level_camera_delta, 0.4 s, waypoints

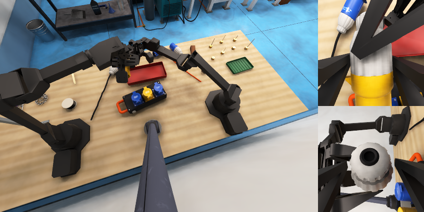R -190 455 425, -51 -6 -86, -12 99 0, 66. L -187 457 408, -20 91 37, 98 18 11, 50. Camera 642, 0 93 36, 100 0 0

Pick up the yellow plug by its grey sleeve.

R498501496500500500473 L500500500500500500490
